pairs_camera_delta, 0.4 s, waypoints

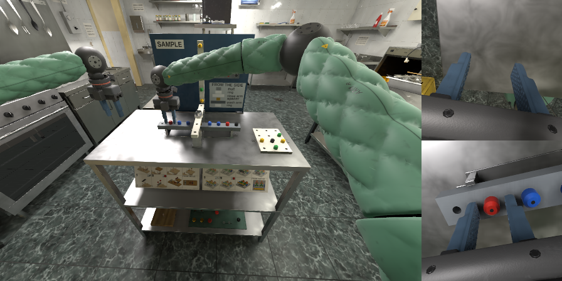R -205 -99 713, -1 80 61, 100 3 -3, 32. L -432 -121 633, -1 80 61, 99 10 -12, 50. Camera 431, 0 -80 -61

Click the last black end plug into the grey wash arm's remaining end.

R: position x=+10 y=-35 z=-28 rotation rx=-0.1 ry=+0.0 rz=+0.0 | L: position x=+0 y=+0 z=+1
